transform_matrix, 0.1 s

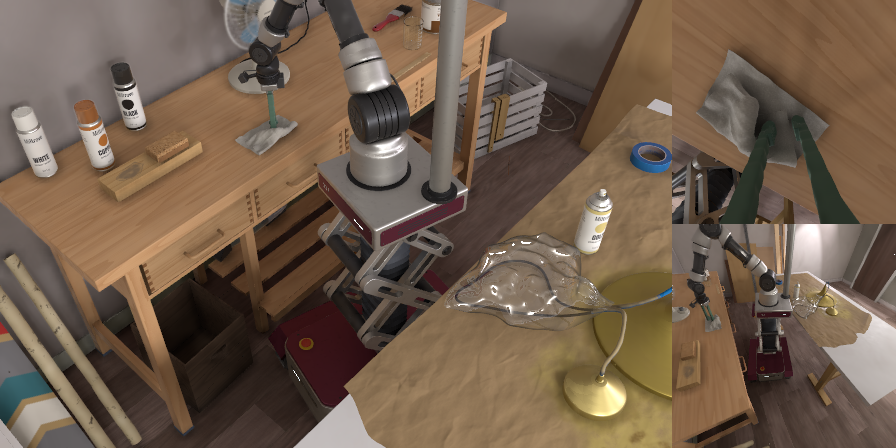R 127 -456 882, 0 -1 -100, -42 -91 1, 25. Camera 789 1157 2111, -34 -64 -69, -87 50 -3
matrix: 0.907 -0.421 0.001 0.127 -0.421 -0.907 -0.009 -0.456 0.005 0.008 -1.000 0.882; gripper: 0.025

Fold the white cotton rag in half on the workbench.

matrix: 0.907 -0.421 0.001 0.127 -0.421 -0.907 -0.010 -0.456 0.005 0.009 -1.000 0.876
